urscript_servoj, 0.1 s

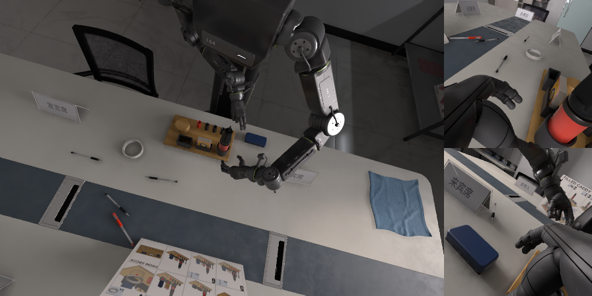R joints -29 10 -67 109 -48 -43 52, 129 145 87, 6 32 -95, 86 47 21, 72, tips 12 -3 104, 20 81 106, 5 82 105, -8 34 56, -18 33 50. L joints 6 48 -31 92 103 -65 -19, 347 183 116, -59 -53 -62, -74 65 15, 58, tips 13 -4 105, 20 -75 105, 5 -75 105, -8 -33 55, -18 -33 50. Torso joints 829. Base. Camera 679 180 935, -41 -6 -91, -44 89 14
servoj([-0.5073, 0.1697, -1.1623, 1.9085, -0.8405, -0.7462, 0.9060]) # right
rq_move(26) # right
set_thumb([0.012, -0.003, 0.104]) # right
set_index([0.020, 0.081, 0.106]) # right
set_middle([0.005, 0.082, 0.105]) # right
set_ring([-0.008, 0.034, 0.056]) # right
set_little([-0.018, 0.033, 0.050]) # right
servoj([0.1068, 0.8383, -0.5331, 1.6008, 1.8001, -1.1276, -0.3330]) # left
rq_move(72) # left
set_thumb([0.013, -0.004, 0.105]) # left
set_index([0.020, -0.075, 0.105]) # left
set_middle([0.005, -0.075, 0.105]) # left
set_ring([-0.008, -0.033, 0.055]) # left
set_little([-0.018, -0.033, 0.050]) # left
set_torso([0.829])
set_base([0.000, 0.000, 0.0000])

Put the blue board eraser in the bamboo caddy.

servoj([-0.4608, 0.0899, -1.1682, 1.8528, -0.7603, -0.7997, 1.0311]) # right
rq_move(25) # right
set_thumb([0.012, -0.004, 0.104]) # right
set_little([-0.017, 0.033, 0.050]) # right
servoj([0.1076, 0.8374, -0.5337, 1.6002, 1.7995, -1.1277, -0.3325]) # left
rq_move(71) # left
set_ring([-0.008, -0.034, 0.056]) # left
set_base([0.000, 0.000, 0.0001])
